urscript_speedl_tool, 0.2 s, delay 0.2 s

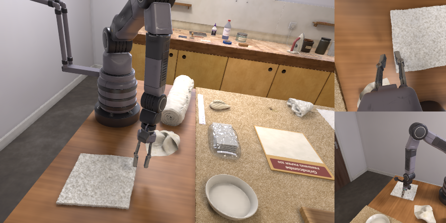R -26 499 507, -11 95 -28, -98 -15 -13, 23. Camera 567, 6 52 85, 99 -11 0

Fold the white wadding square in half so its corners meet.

speedl(in_tool([0.000, 0.000, 0.000, 0.00, 0.00, 0.00]), a=5)
rq_move(192)
